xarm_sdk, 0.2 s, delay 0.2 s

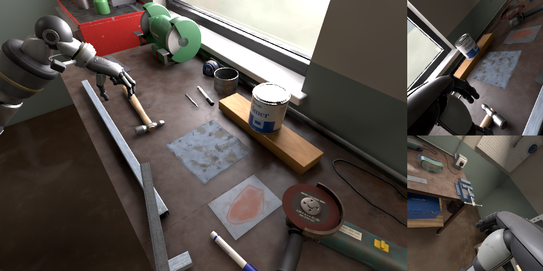R 528 -288 286, 0 0 -100, 100 0 0, 81, tips 13 -10 103, 18 89 104, 3 90 105, -11 90 102, -24 88 86. L 314 616 169, 1 -3 -100, -93 -37 0, 50, tips 13 -7 105, 20 -69 105, 5 -70 105, -8 -33 56, -18 -32 50. Camera 658 129 536, -14 70 -70, 98 18 -2
right.set_servo_cartesian([528.2, -287.8, 286.1, -179.9, -0.1, 90.0])
right.set_gripper_position(850)
right.move_thumb(12.5, -10.4, 103.3)
right.move_index(17.8, 89.0, 104.3)
right.move_middle(3.3, 89.6, 105.3)
right.move_ring(-10.6, 89.9, 102.2)
right.move_little(-23.7, 87.8, 85.8)
left.set_servo_cartesian([313.9, 616.1, 169.4, 180.0, -1.7, -68.5])
left.set_gripper_position(532)
left.move_thumb(12.8, -6.9, 104.8)
left.move_index(19.7, -69.4, 105.5)
left.move_middle(5.2, -70.4, 105.3)
left.move_ring(-8.5, -33.2, 56.1)
left.move_little(-18.1, -32.4, 50.3)

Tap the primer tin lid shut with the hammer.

right.set_servo_cartesian([528.4, -287.8, 285.7, -179.8, -0.1, 90.0])
left.set_servo_cartesian([296.9, 698.0, 122.0, 179.7, -2.4, -54.1])
left.set_gripper_position(476)
left.move_thumb(12.9, -10.5, 104.5)
left.move_index(19.6, -67.8, 105.5)
left.move_middle(5.2, -68.6, 105.3)
left.move_ring(-8.5, -34.4, 55.9)
left.move_little(-17.1, -32.5, 50.3)
